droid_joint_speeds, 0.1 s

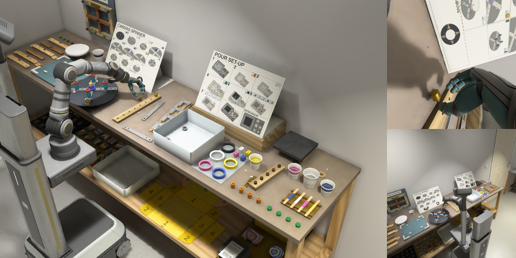R joints -16 16 -9 102 -50 35 32, 556 -29 893, -1 -50 -86, 100 0 -1, 30, tips 12 18 105, 20 61 105, 5 61 105. Torso joints 417. Base. Camera -814 -1631 2248, 60 52 -61, 66 -75 -1

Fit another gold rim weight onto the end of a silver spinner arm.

[0.01, 0.02, 0.01, -0.03, 0.02, 0.04, -0.03, 0.63, 0.000, 0.000, 0.000, 0.000, 0.000, 0.000, 0.000, 0.000, 0.000, 0.000, 0.000, 0.000, 0.00]
